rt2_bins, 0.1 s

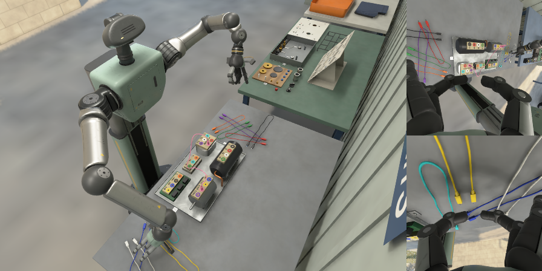R 446 -422 45, -37 1 -93, -12 -99 4, 21, tips 0 -20 129, 23 102 129, 0 18 131, -23 101 131. L 424 329 414, 23 -52 -83, -7 -85 52, 22, tips 0 21 129, 23 -103 129, 0 -19 130, -23 -100 132. Base. Camera 905 -640 1247, -38 54 -75, 84 55 -4

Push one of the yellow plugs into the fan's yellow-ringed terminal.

0 128 128 126 128 128 128 212 128 128 128 128 128 128 128 128 128 128 128 128 128 128 128 128 128 128 210 128 128 128 128 128 128 128 128 128 128 128 128 128 128 128
